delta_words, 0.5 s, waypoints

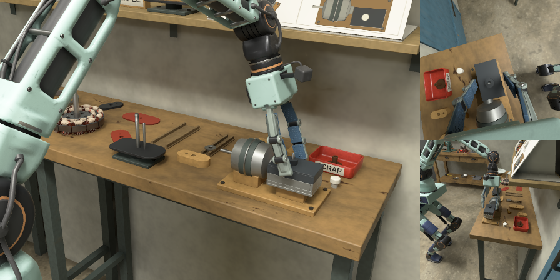R 173 414 871, 31 93 -17, -50 1 -86, 73. Base. Camera 511, 1 40 92, 100 -2 0

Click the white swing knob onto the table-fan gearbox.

R right 10 up 35 away 5 ccw 6 B501500500
